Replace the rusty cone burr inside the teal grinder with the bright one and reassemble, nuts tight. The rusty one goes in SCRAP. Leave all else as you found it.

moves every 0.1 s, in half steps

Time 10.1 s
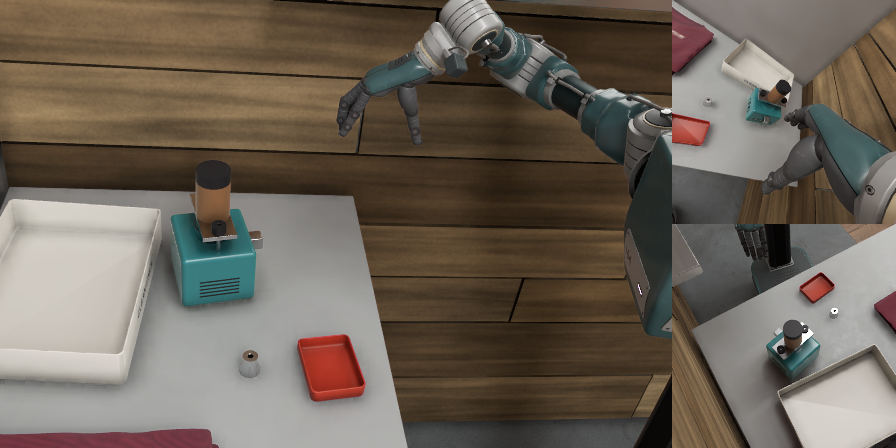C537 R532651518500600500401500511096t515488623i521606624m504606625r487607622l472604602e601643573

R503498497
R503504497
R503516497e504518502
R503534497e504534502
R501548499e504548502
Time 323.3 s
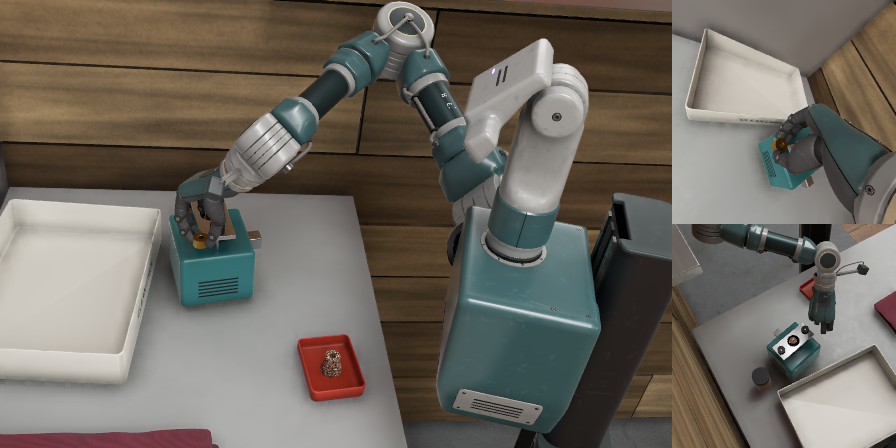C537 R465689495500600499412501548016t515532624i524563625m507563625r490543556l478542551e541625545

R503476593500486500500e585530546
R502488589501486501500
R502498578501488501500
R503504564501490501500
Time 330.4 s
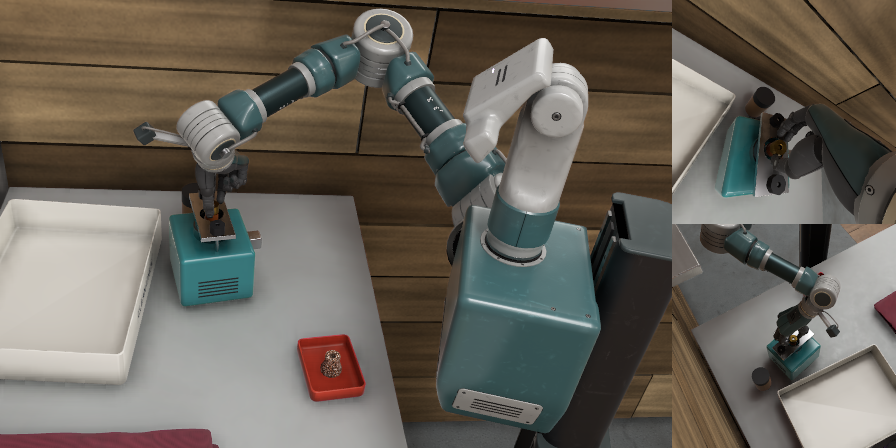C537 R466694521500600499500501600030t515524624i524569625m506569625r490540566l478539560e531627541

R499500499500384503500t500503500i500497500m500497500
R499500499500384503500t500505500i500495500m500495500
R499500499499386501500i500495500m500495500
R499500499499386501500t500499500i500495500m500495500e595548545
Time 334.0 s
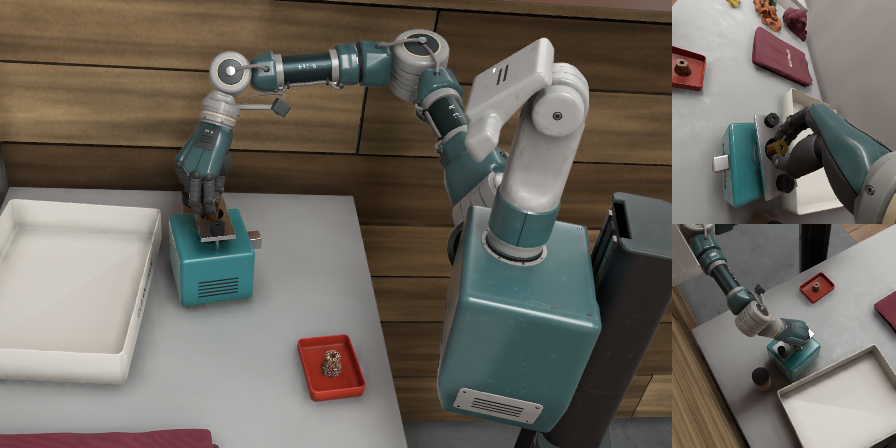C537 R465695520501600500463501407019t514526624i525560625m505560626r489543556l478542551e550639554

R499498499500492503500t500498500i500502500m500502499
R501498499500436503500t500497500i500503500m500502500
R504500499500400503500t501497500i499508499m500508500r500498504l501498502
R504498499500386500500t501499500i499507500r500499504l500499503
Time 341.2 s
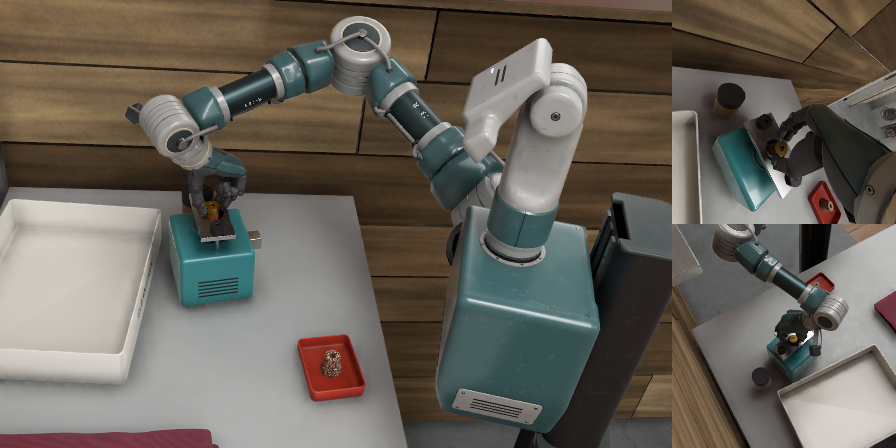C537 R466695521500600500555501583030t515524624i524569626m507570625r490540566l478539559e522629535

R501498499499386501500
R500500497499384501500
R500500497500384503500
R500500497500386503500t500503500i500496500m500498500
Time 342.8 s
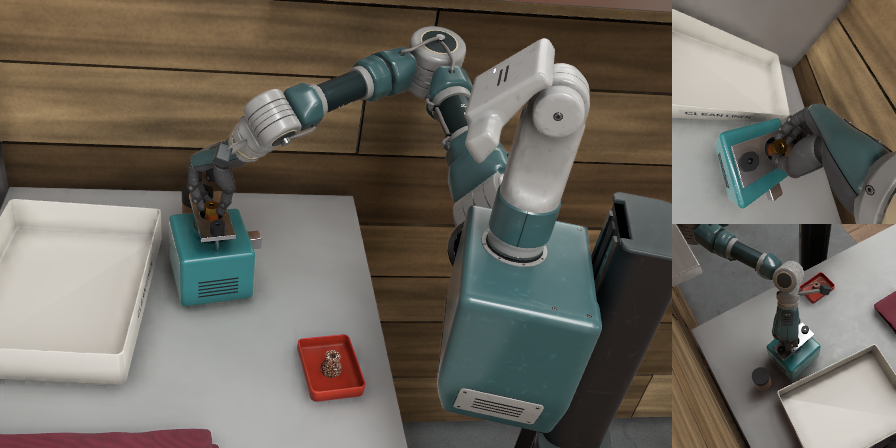C537 R465695521500600499420501559017t514527624i524560626m506558624r490540563l479539557e556637555

R504502502502614496500r500500497e408454458
R506500503501616499500t502514497i498492498m500495499l500500498
R507500502503616497500t504516496i498492497m500495498r500500497l500500498
R507502502503616497500t504518495i498491497m500494498l500500498
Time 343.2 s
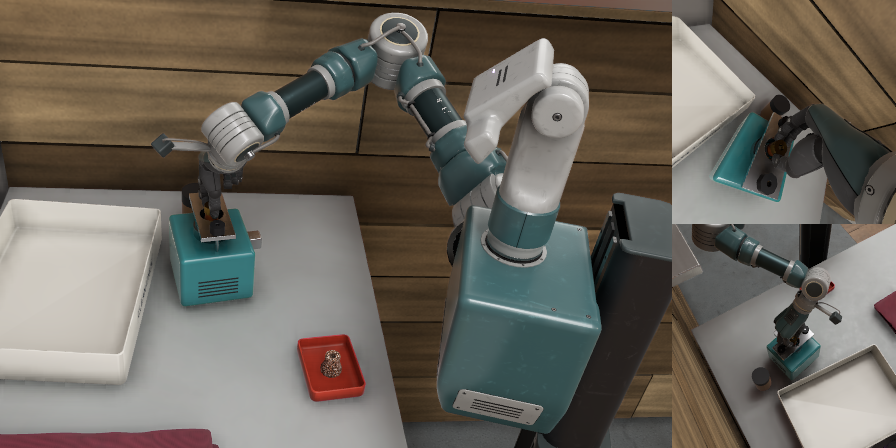C537 R465695521500600499485501599016t514527624i524559625m506557625r490540559l479540554e538630546

R506502500503616497500m500495498r500501497l500501498e422494450
R506500500501616499500i498492497l500501498
R506500497500616497500m500496498e443506460
R506502497500616497500r500501499l500501499e453500462
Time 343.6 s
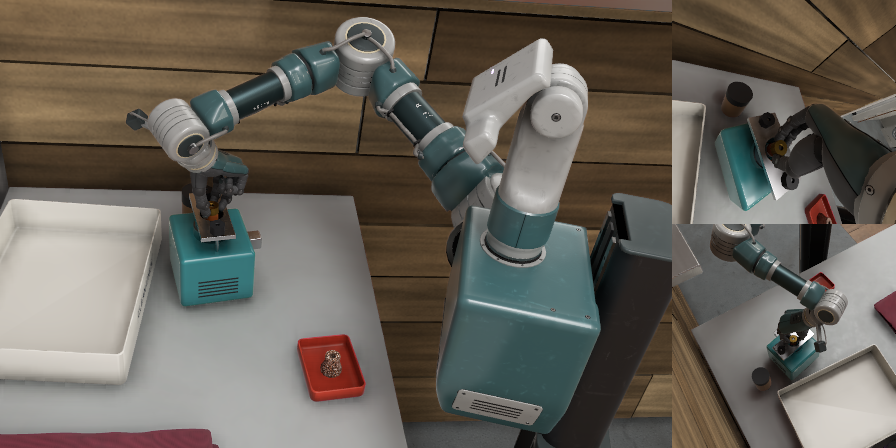C537 R466695521500600500560500580016t514526624i524558625m506557625r490541557l479541552e524630537

R506500497501616499500
R503500497501616499500e474514481
R503500497500616500500r499501499
R503500497500616500500
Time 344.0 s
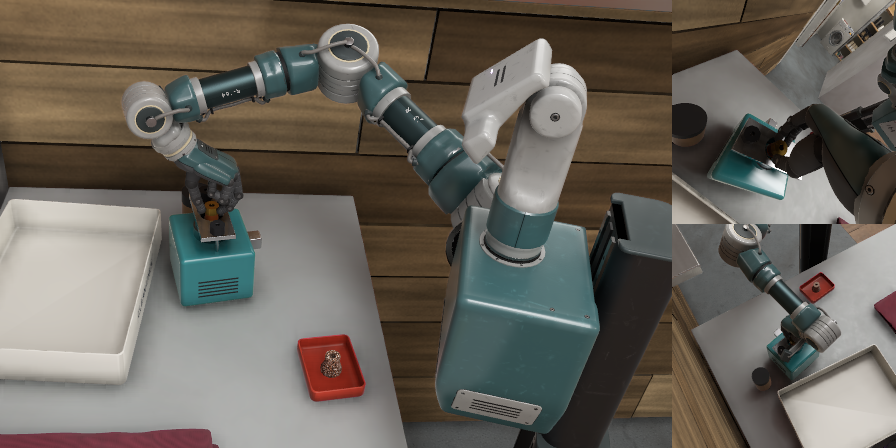C537 R466695520500600501599500513016t513527624i524558625m506558625r490542556l478541551e518631533

R502500496500616500500
R500500497500616500500
R500500497500618500500t506518495i498491497
R500498497500618500500
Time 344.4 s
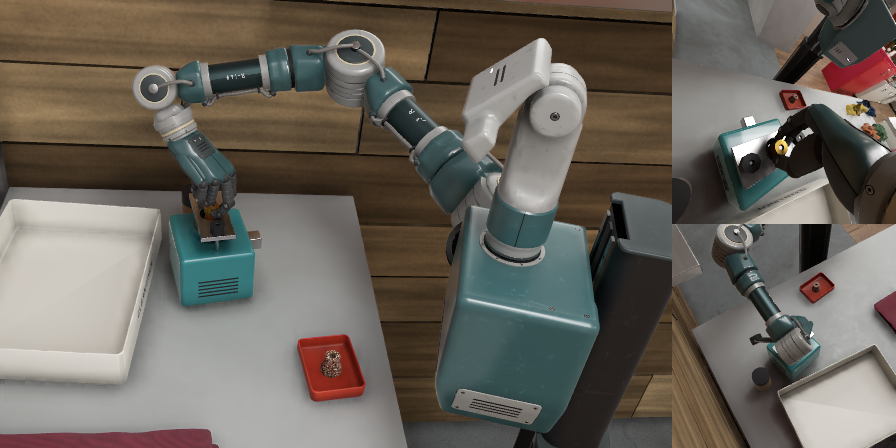C537 R466695520500600501579500439016t513527624i524559625m506558625r490542556l478541551e522635538

R499498499500618500500
R499498499500616500500
R497498500499616501500
R497498500500616503500t503509498i499495498m500497499e596514552
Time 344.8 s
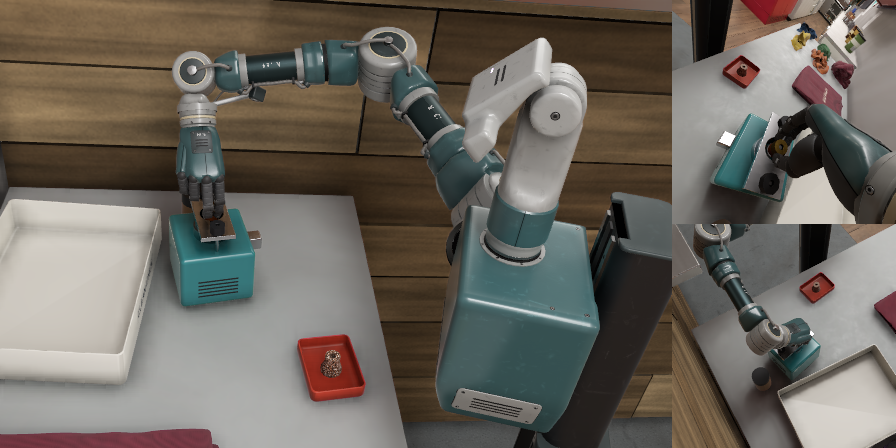C537 R465695520501600501512500401016t514527624i524559626m506558625r490542556l478541551e536637547

R497498500500618503500t499500500i500499500m500499500
R499496499500594503500t500499500i500501500m500501500
R499496499499550501500t500498500i500501500m500502500
R499498499500492503500t501498500i500502500
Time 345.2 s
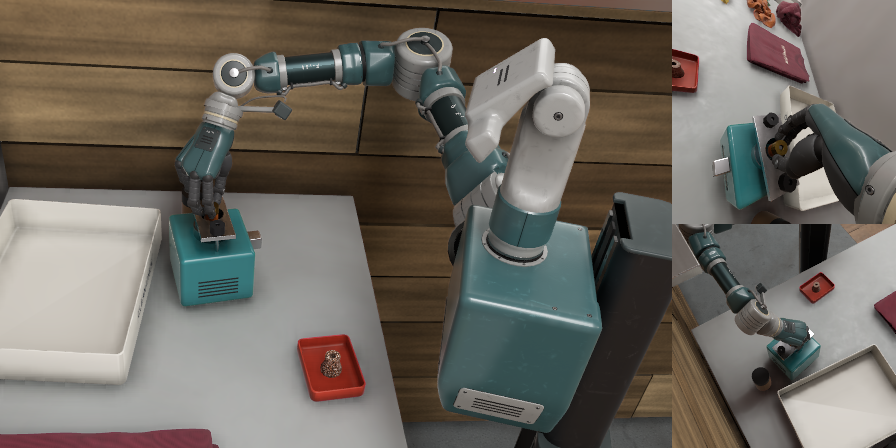C537 R465695520501600500462501407020t513526624i524561626m506561625r490542556l478541551e551638554

R500498500500434503500t500497500i500503500m500502500
R503498500500396503500t501496500i499509499m500508500r500500503l500499502
R504498499499382501500t501498500m500508500r500499504l501498505
R506498497499380501500t501507500i500494500m500499500r500498509l501498508
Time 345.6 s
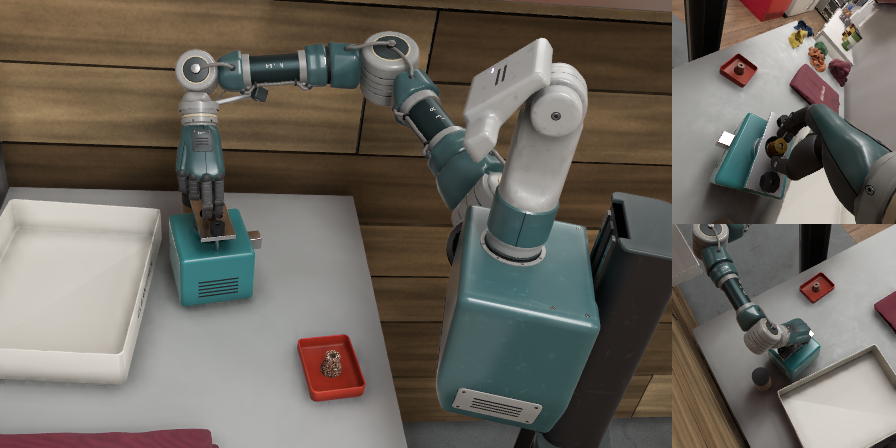C537 R465695520500600500529500404031t514522624i524569625m506568625r490541560l478540555e537639549

R506498497500380503500t501507500i500496500m501500500
R506498497500380503500t500506500i500495500m500501500e425496447
R507500499501380501500t500501500i500494500m500503500
R507500499503404500500t500506499i499496499m500496499
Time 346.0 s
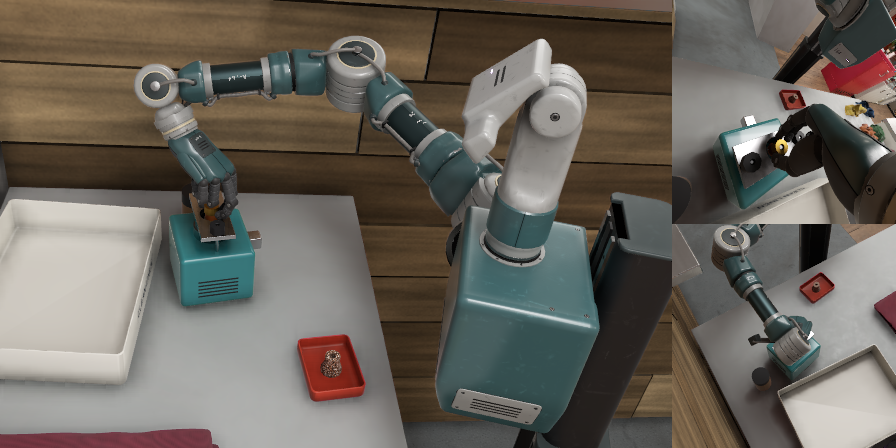C537 R466695520499600500590500456023t515527625i524561626m506568625r490540566l479539560e522638539

R506500497501448499500t501513497i499494498m500491498r500500497l500500498
Rt501519494i498493497m499490497l501500497
R503498497500498500500
Rt500519494i499493498m500495498r500500497l501501497
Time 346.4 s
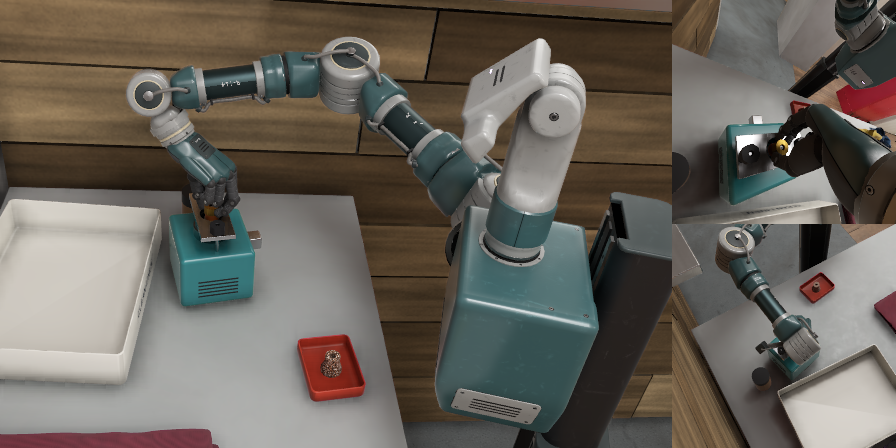C537 R466695520500600500595500468017t516528624i523560625m506561624r490540563l479539557e520638537

R504498496501504501500t500521493i499491497m500494497
R500498497501534501500t501526491i499489496m500491496r500500497l500500498
R497498497501566501500i498489496r500501497l500500498
R497498500500588500500l500500498
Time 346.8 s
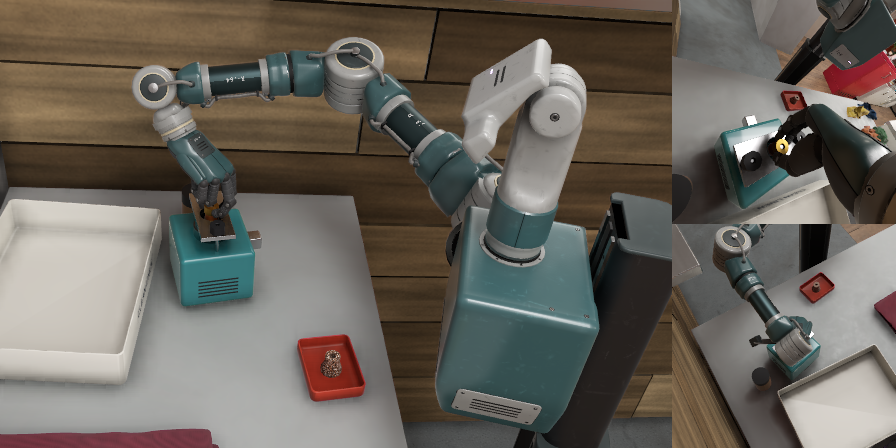C537 R466695520500600500586500449016t514530624i524560625m506561624r490540560l479540554e522639539

R499496499500592500500t502518495i498492498m500493498r500501497l500501498e543502534
R497496497500592500500t502517495i498492497l500501498
R497496497500590500500t503516495i498491497r500501498
R499498499500590500500t503517494i498489496m499491496l500501499
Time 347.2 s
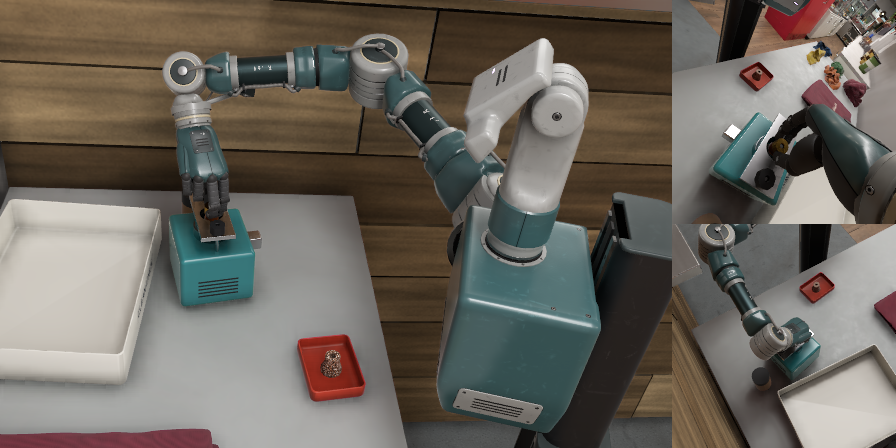C537 R466695520501600500533500405016t514531624i524561626m506563625r490542556l478541552e532639546

R499496499500590500500t503520493i498488495m499490495r500502499l500501499
R499496499501590501500t503522492i497487495m499489495e577496534
R497496497501584501500t505523492i497487495m500488495
R497494497501556501500t507523492
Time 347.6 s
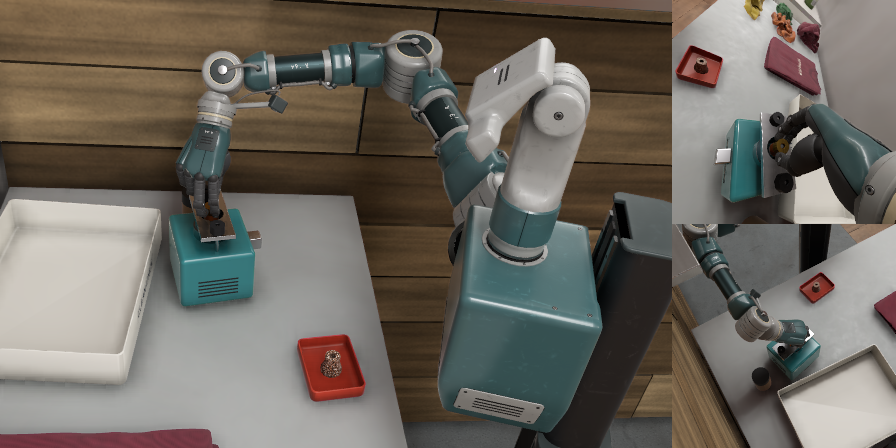C537 R466695520501600500475500403015t510531624i525559625m506562624r490543556l478542551e547639553

Rt509523492
hold
Rt511524491m499487494
hold
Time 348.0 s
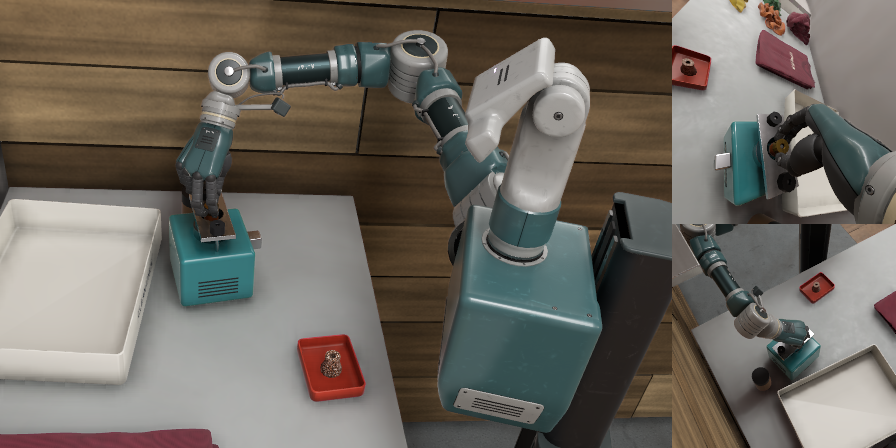C537 R466695520501600500471500404015t510531624i525559625m507562625r490543556l478542551e549639554

R496496498500516503500
R496496498501542501500t512524491
R497494500501550501500e541512514
hold
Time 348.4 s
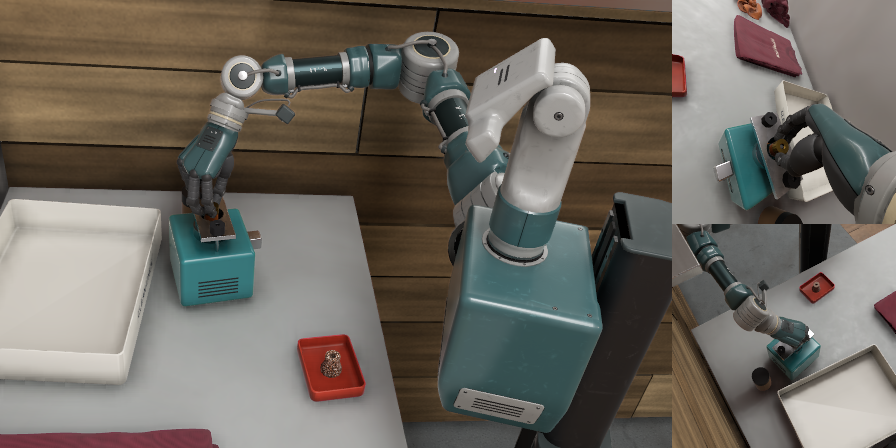C537 R466695520501600499449500414015t510531624i525559625m507562624r490543556l478542551e554640555

Rt514525491
hold
hold
R497496500501530501500t515525490i496487495
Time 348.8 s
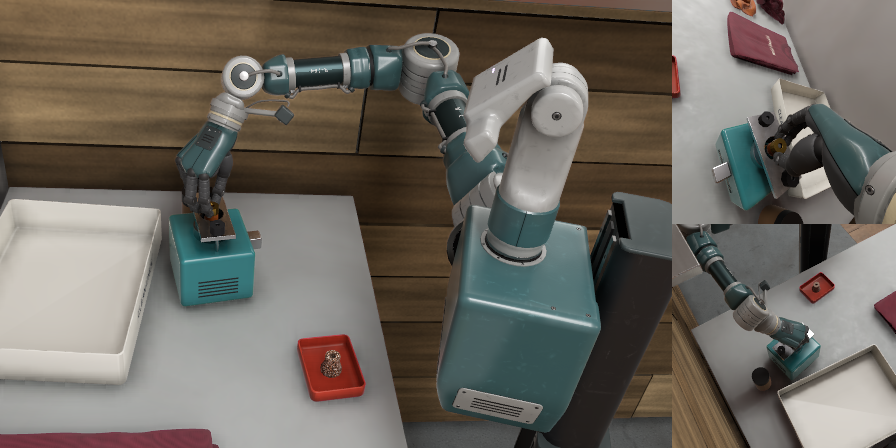C537 R465695521501600499448500415015t514530624i525561625m506558623r490543556l478542551e555641556

R503496497503552500500i496485494m499491496
R506496494501544501500i496484494m499495498
R506496494501520501500
hold
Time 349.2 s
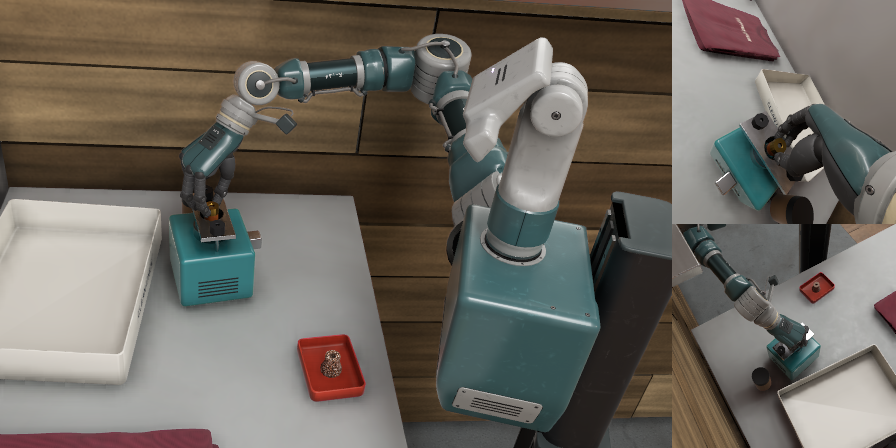C537 R465695521500600500429500430014t511531624i525561625m505558623r490543556l478542551e560641557

hold
Rt512519494i497487496m500495498
R503496497501498499500t504507499i499496499m500498499
Rt500499500i500501500m500501500
R504498496501492499500t500499500i500501500m500501500
